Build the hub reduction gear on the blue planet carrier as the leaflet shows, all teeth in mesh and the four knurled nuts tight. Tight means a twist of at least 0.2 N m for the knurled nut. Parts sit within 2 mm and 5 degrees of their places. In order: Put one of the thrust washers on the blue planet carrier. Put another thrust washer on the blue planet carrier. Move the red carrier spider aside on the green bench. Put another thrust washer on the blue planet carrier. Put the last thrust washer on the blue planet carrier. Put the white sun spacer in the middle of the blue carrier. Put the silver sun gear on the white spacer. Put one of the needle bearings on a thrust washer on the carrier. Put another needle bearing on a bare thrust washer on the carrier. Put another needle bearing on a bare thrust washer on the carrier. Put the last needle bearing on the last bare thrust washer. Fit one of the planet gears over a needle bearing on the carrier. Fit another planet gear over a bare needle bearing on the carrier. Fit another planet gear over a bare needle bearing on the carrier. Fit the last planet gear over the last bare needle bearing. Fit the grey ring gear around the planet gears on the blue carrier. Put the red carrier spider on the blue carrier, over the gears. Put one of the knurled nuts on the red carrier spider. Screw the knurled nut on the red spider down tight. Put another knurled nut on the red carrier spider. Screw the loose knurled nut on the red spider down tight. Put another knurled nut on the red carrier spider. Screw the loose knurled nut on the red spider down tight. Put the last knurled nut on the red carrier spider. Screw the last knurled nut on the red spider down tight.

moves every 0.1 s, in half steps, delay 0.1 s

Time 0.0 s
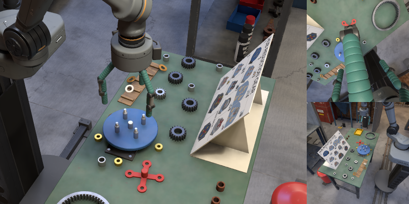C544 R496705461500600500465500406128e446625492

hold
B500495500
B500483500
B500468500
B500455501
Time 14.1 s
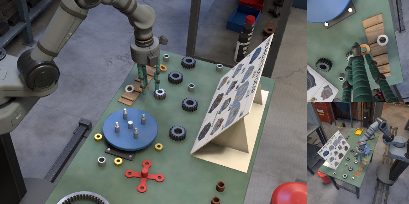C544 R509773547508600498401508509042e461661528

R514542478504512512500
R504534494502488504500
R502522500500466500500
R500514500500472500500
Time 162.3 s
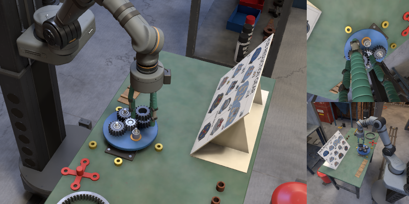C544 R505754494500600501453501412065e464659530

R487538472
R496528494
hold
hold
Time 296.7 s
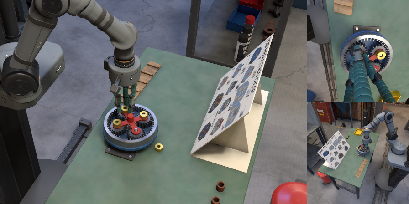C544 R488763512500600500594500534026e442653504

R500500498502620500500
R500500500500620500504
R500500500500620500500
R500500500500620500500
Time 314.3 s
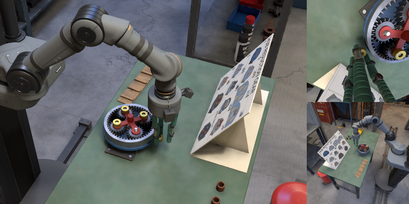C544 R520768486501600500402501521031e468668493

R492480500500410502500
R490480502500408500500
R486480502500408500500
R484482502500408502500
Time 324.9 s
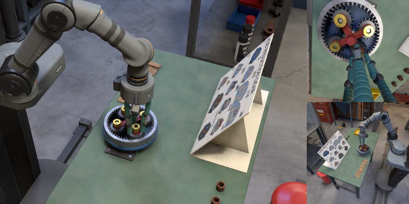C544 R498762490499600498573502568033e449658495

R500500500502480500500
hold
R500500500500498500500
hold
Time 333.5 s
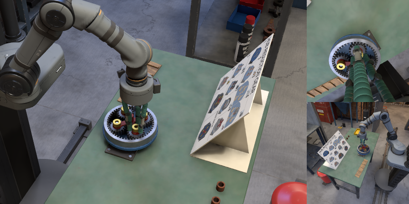C544 R498762490500600500465500406025e448657495

R498500498500620500500
R498500498500620500500
R498500498500618500500
R498500498498618500500
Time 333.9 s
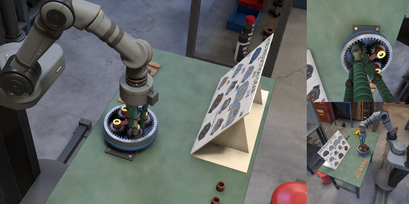C544 R498762490500600500402500480026e449657495

R498500498498618500500e496504498
R498500498500618500500
R498500498500620498500
R498500500500620500500
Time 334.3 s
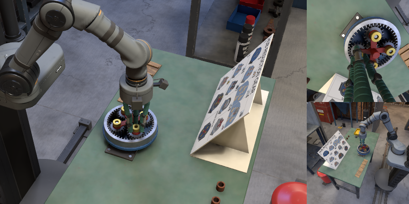C544 R498762490500600500423500564025e448657495

R498500500500618500500
R498500500500620500500
R498500500500612500500
R498500500500568500500
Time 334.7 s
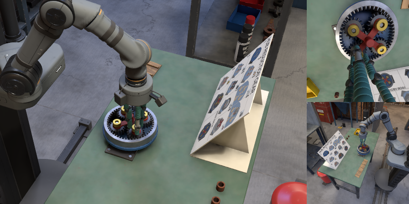C544 R498762490500600500490500599025e448656495

R498500500500524502500
hold
R498500500500500500500
hold
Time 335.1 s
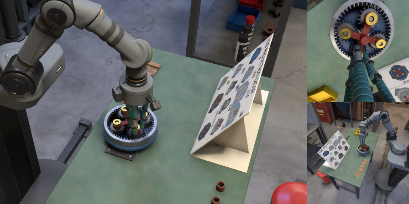C544 R498762490500600500510500599026e449656495

hold
R500500500500450500515
R500500500500400500508
R500500500500380500500
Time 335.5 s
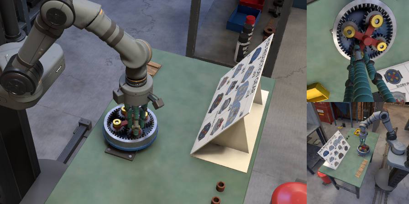C544 R498762490500600500475500597033e449656495

R500500498500378500500
R500500498500382500500
R500500500500380500500
R500498500500380500500
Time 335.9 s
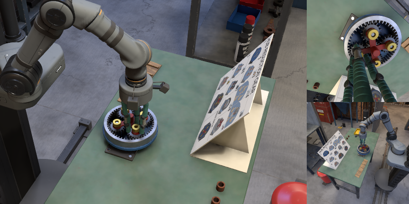C544 R498762490500600500413500550034e449656495

R500498502500382500500
R500500502500382500500
R502500500500380500500
R502500500500380500500
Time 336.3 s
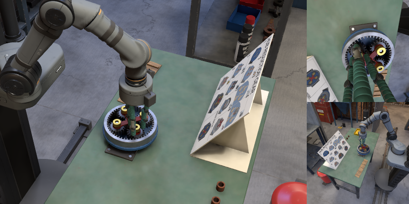C544 R498762490500600500407500463034e448657495

R500500500500380502500e496508496
R500500500500380502500
R500500500500382500500
R500502500500382500500
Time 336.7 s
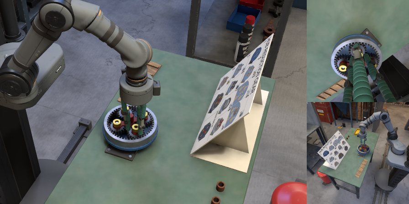C544 R498762490500600499482499402034e448658494

R500502500500380500500
R500500498500380500500
R500500498500380502500
R500500500500382502500
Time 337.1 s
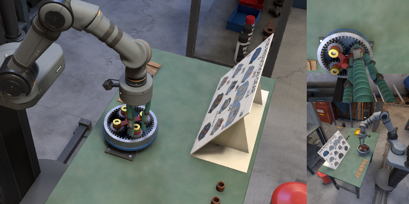C544 R498762490500600499566499425034e448658494

R500500500500382500500
R500498500500380500500
R500498500500380502500
R502500500500380502500
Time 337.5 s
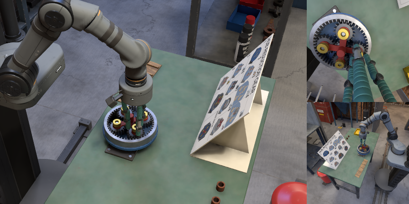C544 R498762490500600500600500493034e448658494

R500502500500396500487
R500500500500480500500
R498500500500570500500e496504498
R500500498500612500500
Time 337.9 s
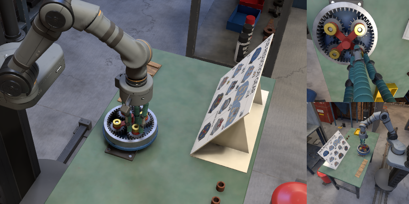C544 R498762490500600500597500522026e448658494

R498500498500620500500
R500500498500622500500
R500500498500622500500
R500500498500620500500
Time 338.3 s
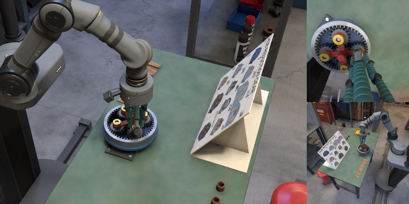C544 R498762490500600500584500446026e448658494

R500500498498620500500
R500500498498620500500
R500500498500618500500e496500498
R500498498500620498500
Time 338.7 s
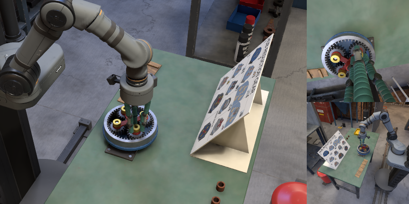C544 R498762490499600500499500400026e448658495

R500498498500620498500
R500498498500620500500
R500500498500620500500
R500500500498618500500
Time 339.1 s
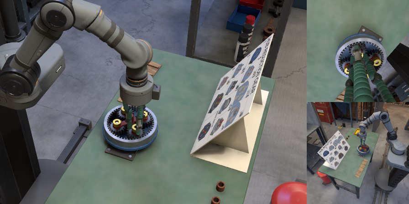C544 R498762490500600500429500430025e449657495

R500500500498618500500e498504500
R500500498500618498500
R500500498500620498500
R500500498500620500500
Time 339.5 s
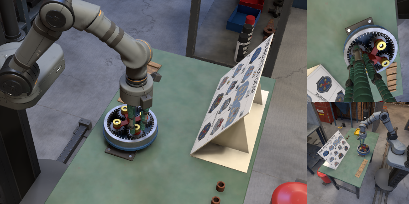C544 R498763490500600500401500512026e448658494

R500500500500620500500
R500500500498620500500
R500500498500620500500
R500500498500620500500
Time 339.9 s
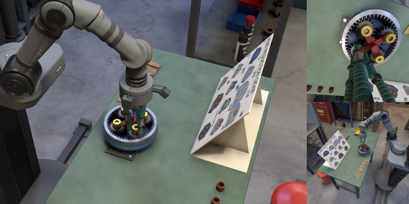C544 R498763490500600500447500585026e449657495

R500500498500612500500
R502500500500570500500
hold
R502500498500504500500
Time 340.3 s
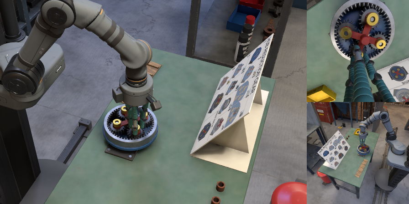C544 R498763490500600500509500600026e449656496

hold
R500500498498492500514
R500500498500450500508
R500500500500404500500
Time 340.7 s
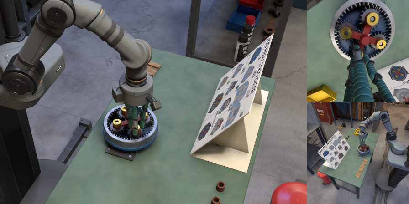C544 R498763490500600500495500600033e449656495

R500500502500382500500
R500500502500380500500
R500500500500380502500e496506496
R500500500500382502500
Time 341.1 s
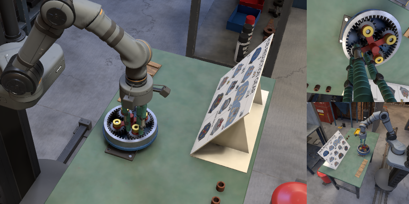C544 R498763490500600500426500567034e449656495

R500498498500382500500
R500498500500382500500
R500500500500380500500
R500500500500380500500
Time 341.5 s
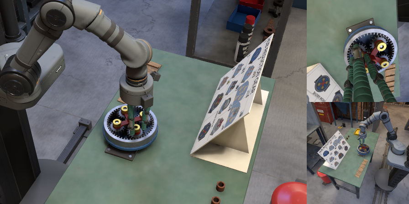C544 R498762490500600499401500485034e449657495

R498500500502380502500
R498500500500382502500
R500500500500382500500
R500500500500382500500
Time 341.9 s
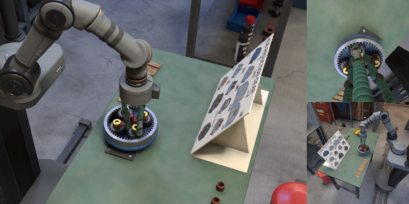C544 R498762490500600499460499408034e448657495

R500500500500380502500
R500500500500380502500
R502500500500382500500e496506496
R500500500500382500500
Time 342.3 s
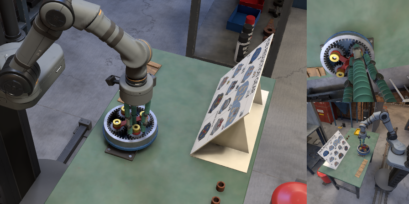C544 R498762490500600499537499407034e448657495

R498500500500380502500
R500500502500380502500
R502502500500382500500
R500502500500382500500
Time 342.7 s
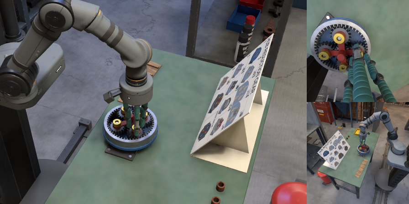C544 R498762490500600499596500471034e448658494

R498500500500380502500
R500500500500398502487
R502500500500480500500
R500500500500570500500
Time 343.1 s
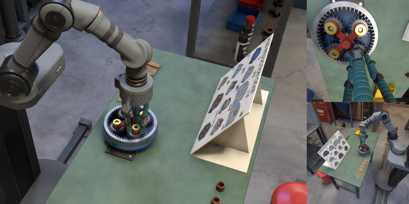C544 R498763490500600500592500540028e448658494

R500500500500612500500e498504498
R500500498500620500500
R500500498500620498500
R500500498500620500500
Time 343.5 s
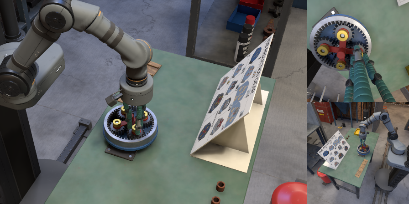C544 R498763490500600500590500456026e448658494

R500500498500620500500
R500500498500620500500
R500500500500620500500
R500500500500620500500
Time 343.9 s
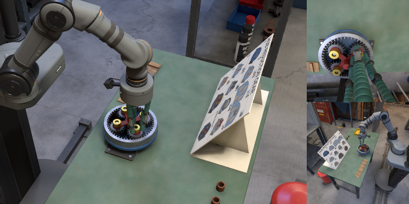C544 R498763490500600500532500405025e448658494

R500500500500620498500
R500500500498620498500e496504500
R500500498500620500500
R498500498500620500500
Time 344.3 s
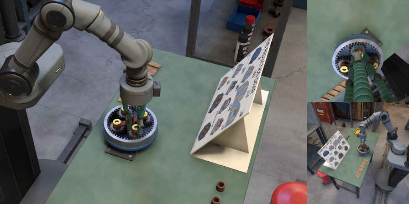C544 R498763490500600499446499416025e448658495

R500498498500620498500
R498500498500620498500
R498500500500620500500
R498500500500620500500
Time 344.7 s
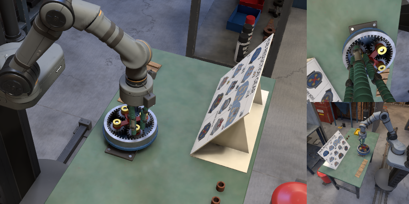C544 R498763490500600500400500502025e449657495

R500500498500618500500
R500500498500620500500
R500500498500620500500
R500500500500618500500e500502500
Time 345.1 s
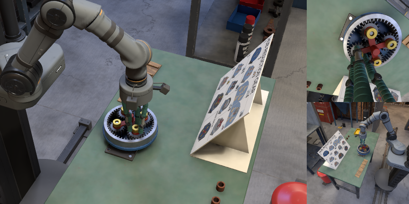C544 R498763490500600500431500572025e449657495

R500500500500620500500
R500500500500612500500
R500500500500570500500
hold
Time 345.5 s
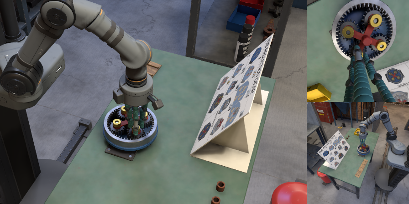C544 R498763490500600500506500600025e449656495

hold
R500500500500500500500
hold
R500500500500492500514
R500500498500450500508
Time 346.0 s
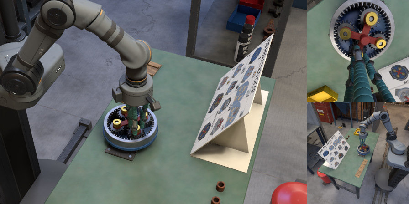C544 R498763490500600500508500600027e449656495

R500500500500404500500
R500500500500384500500
R500500500500382500500
R500500500500380500500
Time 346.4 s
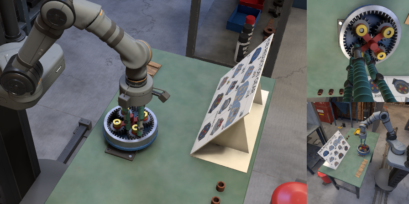C544 R498763490500600500444500583034e449657495

R500500500500382500500
R500500500500380500500
R500500500500380500500
R500500500500380500500
